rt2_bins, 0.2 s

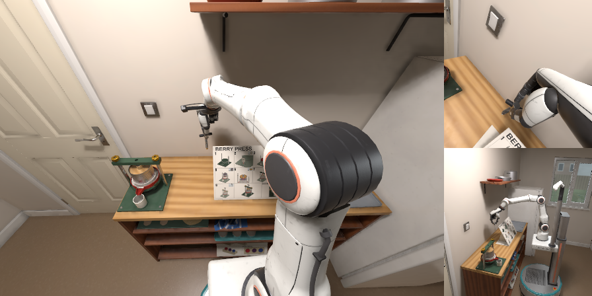R 669 175 324, 0 -1 -100, 97 23 0, 6, tips 22 47 176, 22 85 177, 9 64 89, -14 61 79, -31 59 72. Base. Camera 26 149 774, 75 -7 -65, -9 -100 0

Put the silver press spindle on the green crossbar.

0 121 165 134 128 128 136 255 128 128 128 128 128 128 128 128 128 128 128 128 128 128 128 128 128 128
